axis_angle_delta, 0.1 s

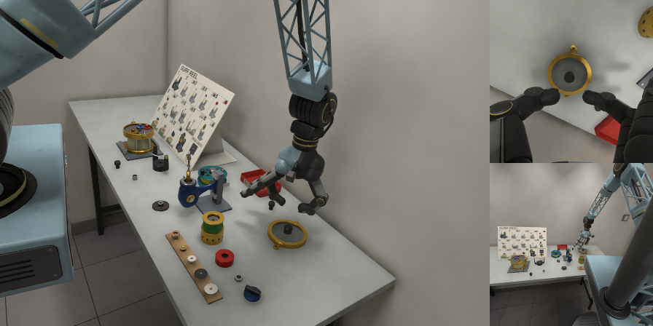R 679 103 94, -1 0 -100, -62 79 0, 34, tips 0 -30 158, 30 123 159, 0 28 161, -30 122 159. Camera 199 -487 603, 43 77 -47, 90 -43 11

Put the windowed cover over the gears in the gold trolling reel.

position: 0.0 -0.1 -0.7; rotation: -0.28 -0.96 -0.09 0.1; gripper: 3.4; thumb: 0.0 0.0 0.0; index: 0.0 0.3 -0.2; middle: 0.0 0.0 0.0; ring: 0.0 0.4 -0.4
